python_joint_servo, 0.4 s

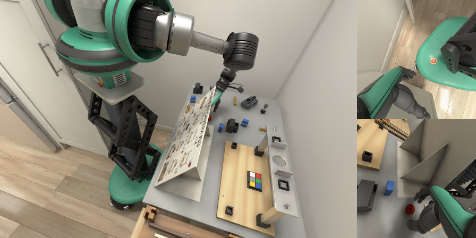R joints 75 50 -119 78 111 -79 -150, 329 -321 852, 1 0 -100, -99 16 -1, 52, tips 15 13 125, 24 81 126, 6 81 125, -10 40 66, -21 39 60. L joints 0 8 -4 20 32 -26 -38, 70 270 516, -64 5 -76, -74 23 64, 96, tips 15 12 123, 21 -106 124, 4 -106 125, -13 -107 122, -28 -104 102. Torso joints 411. Base. Camera -311 -604 1484, 54 44 -72, 65 -76 3
right.servo_j([1.305, 0.864, -2.069, 1.358, 1.932, -1.371, -2.614])
right.gripper.move(0.052)
right.move_thumb(0.015, 0.013, 0.125)
right.move_index(0.024, 0.081, 0.126)
right.move_middle(0.006, 0.081, 0.125)
right.move_ring(-0.010, 0.040, 0.066)
right.move_little(-0.021, 0.039, 0.060)
left.servo_j([0.000, 0.139, -0.065, 0.350, 0.557, -0.460, -0.668])
left.gripper.move(0.096)
left.move_thumb(0.015, 0.012, 0.123)
left.move_index(0.021, -0.106, 0.124)
left.move_middle(0.004, -0.106, 0.125)
left.move_ring(-0.013, -0.107, 0.122)
left.move_little(-0.028, -0.104, 0.102)
torso.move(0.411)
base.move(0.000, 0.000, 0.000)

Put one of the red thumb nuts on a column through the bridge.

right.servo_j([1.265, 0.851, -2.068, 1.337, 1.924, -1.340, -2.621])
right.gripper.move(0.035)
right.move_thumb(0.015, 0.024, 0.125)
right.move_index(0.024, 0.070, 0.126)
right.move_middle(0.006, 0.070, 0.125)
left.servo_j([-0.001, 0.139, -0.065, 0.350, 0.557, -0.460, -0.667])
